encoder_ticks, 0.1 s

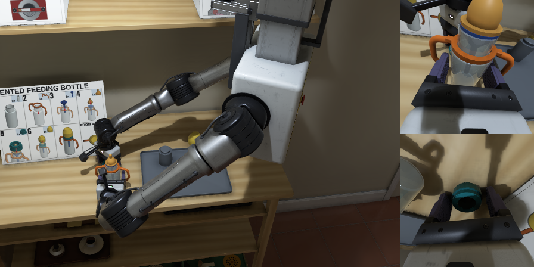R joints 52 -3 -75 39 -127 70 -26, 574 2 20, 1 0 -100, 93 -36 0, 72. L joints 49 33 -105 69 -141 -39 16, 509 92 59, 38 -91 -14, -92 -39 0, 70. Torso joints 536. Base. Camera -95 1052 1253, 21 -72 -66, -95 -32 5
2637,2017,1190,2494,603,2844,1756,72,2604,2419,855,2835,447,1609,2236,70,536,0,0,2048

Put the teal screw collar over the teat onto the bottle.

2637,2018,1191,2494,602,2844,1761,32,2604,2418,855,2834,447,1609,2236,30,536,0,0,2048
